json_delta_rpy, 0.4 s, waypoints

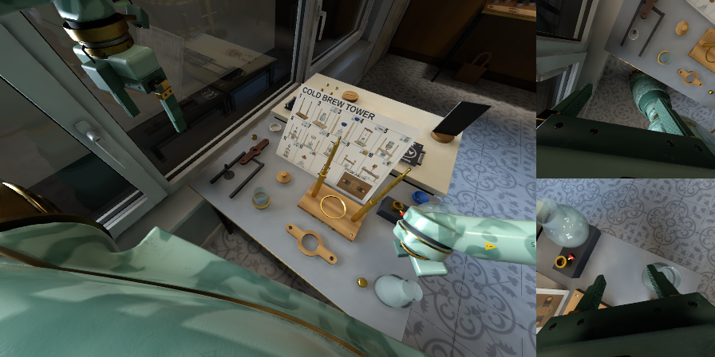R 359 -283 145, 18 -46 -87, -93 -38 1, 73. L 327 351 398, 0 0 -100, 0 -100 0, 110. Base. Head 22 57. Camera 136 27 629, 51 21 -84, 38 -92 0

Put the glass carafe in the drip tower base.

{"right": {"position": {"x": -51.3, "y": -6.5, "z": 19.7}, "rotation": {"roll": -0.1, "pitch": -0.2, "yaw": -28.4}}, "left": {"position": {"x": -0.2, "y": 0.1, "z": 0.0}}}
